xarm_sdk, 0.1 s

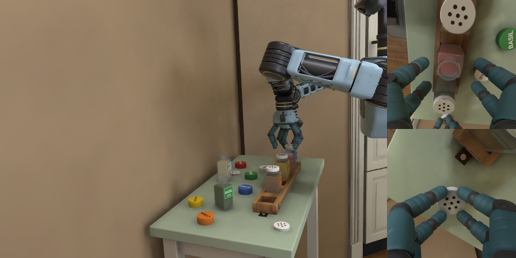R 396 -266 76, 1 0 -100, 77 64 1, 10, tips 20 -12 129, 19 14 129, -19 15 130, -19 -14 130. L 381 -77 130, 0 0 -100, 99 12 0, 56, tips 18 36 131, 19 -36 131, -19 -36 131, -19 36 131. Base. Camera 135 1168 420, 45 -88 -17, -90 -44 -7
right.set_servo_cartesian([396.4, -266.2, 76.5, 179.5, 0.1, 130.0])
right.set_gripper_position(79)
right.move_thumb(19.9, -12.3, 129.3)
right.move_index(18.6, 14.3, 129.4)
right.move_middle(-18.6, 14.8, 129.9)
right.move_ring(-18.6, -14.5, 129.7)
left.set_servo_cartesian([381.2, -76.8, 130.1, -179.8, -0.1, 96.9])
left.set_gripper_position(426)
left.move_thumb(18.4, 36.1, 130.6)
left.move_index(18.6, -36.0, 131.1)
left.move_middle(-18.6, -36.0, 131.2)
left.move_ring(-18.6, 35.9, 131.1)
base.move(0.0, 0.0, 0.0)

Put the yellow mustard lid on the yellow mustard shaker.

right.set_servo_cartesian([394.6, -249.2, 131.0, 179.8, 0.0, 130.1])
right.set_gripper_position(0)
right.move_thumb(18.5, -1.5, 124.8)
right.move_index(18.6, -3.1, 121.2)
right.move_middle(-18.6, -3.6, 121.2)
right.move_ring(-18.6, 3.3, 121.4)
left.set_servo_cartesian([406.5, -37.0, 142.5, -179.9, -0.2, 104.5])
left.set_gripper_position(434)
left.move_thumb(18.4, 36.5, 130.6)
left.move_index(18.6, -37.1, 131.1)
left.move_middle(-18.6, -37.1, 131.2)
left.move_ring(-18.6, 36.7, 131.1)
